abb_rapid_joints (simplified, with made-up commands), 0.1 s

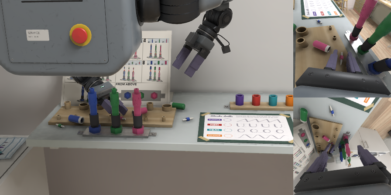R joints 106 48 -124 93 -54 45 22, 466 -215 199, -29 54 -79, -88 -48 0, 94. L joints 78 22 -124 71 -17 48 -138, 458 8 40, -38 -73 -57, -89 46 0, 30. Torso joints 606. Base. Camera -1018 -364 621, 93 17 -33, 17 -98 -4
T_ROB_R: MoveAbsJ [105.7,47.7,-123.5,93.0,-53.9,45.5,22.3], v10, fine, tool0;
T_ROB_R: g_MoveTo 94.0;
T_ROB_L: MoveAbsJ [78.4,21.5,-124.4,71.4,-17.2,48.4,-138.5], v10, fine, tool0;
T_ROB_L: g_MoveTo 30.5;
Set_torso [606.2];
Set_base [0.0,0.0,0.0];

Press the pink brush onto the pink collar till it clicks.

T_ROB_L: MoveAbsJ [77.9,21.2,-124.5,70.7,-17.0,48.5,-138.6], v40, fine, tool0;
Set_base [-0.1,-0.2,0.0];
